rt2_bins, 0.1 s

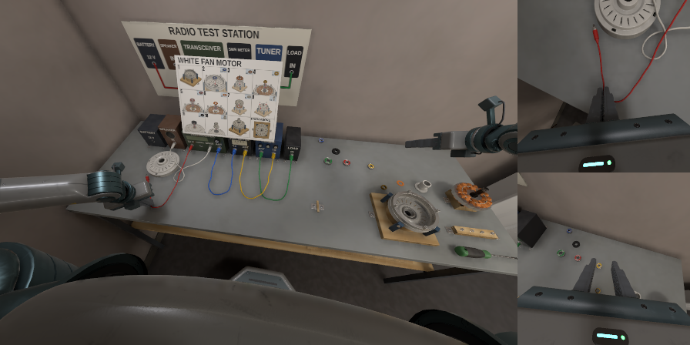R 644 -470 230, 65 12 -75, 18 -98 0, 37. L 367 501 22, 25 18 -95, 57 -82 0, 3. Base. Camera 126 11 662, 58 9 -81, 15 -99 0

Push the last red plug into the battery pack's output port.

0 128 128 128 128 128 128 181 128 128 128 128 128 128 246 128 128 128
